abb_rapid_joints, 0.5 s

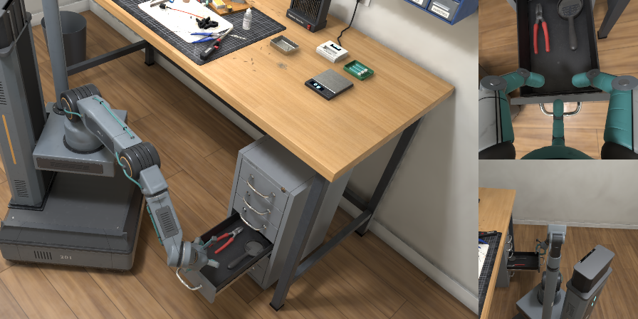R joints 51 77 61 22 72 -15, 545 -359 364, 35 50 -79, 21 -86 -46, 46, tips 0 -31 132, 27 15 133, -27 16 133. Torso joints 156. Camera 480 -1410 1912, 8 71 -70, 99 2 13
MoveAbsJ [50.7,77.1,61.3,22.2,72.1,-15.0], vmax, fine, tool0;
g_MoveTo 45.7;
Set_thumb [0.0,-30.6,132.5];
Set_index [26.7,15.4,132.9];
Set_middle [-26.9,15.8,132.7];
Set_torso [156.4];

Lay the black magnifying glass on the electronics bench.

MoveAbsJ [40.4,74.1,64.1,22.1,55.4,-19.1], vmax, fine, tool0;
g_MoveTo 46.5;
Set_thumb [0.0,-30.6,132.4];
Set_index [27.2,16.0,132.8];
Set_middle [-27.0,15.9,132.7];
